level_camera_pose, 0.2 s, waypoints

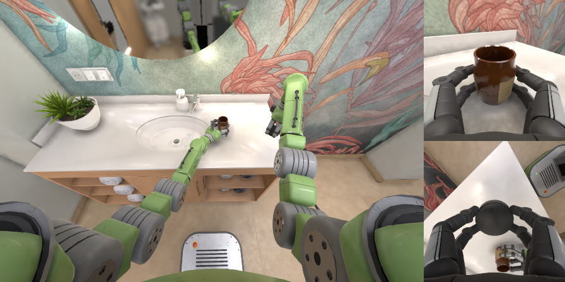R 317 569 497, 0 100 -1, -59 0 -81, 52, tips 19 -33 146, 18 34 146, -18 33 146, -18 -34 146. L 67 686 637, 54 21 81, 83 0 -56, 57, tips 18 36 146, 18 -37 146, -18 -36 146, -18 36 146. Camera 724, 0 80 60, 100 0 0
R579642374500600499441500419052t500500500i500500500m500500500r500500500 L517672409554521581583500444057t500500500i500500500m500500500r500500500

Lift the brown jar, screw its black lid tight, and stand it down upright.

R579642374500600499441500419037t499531489i501455481m501457482r501544482 L517671409554521581583500444043t500469489i500546482m500547481r500455482
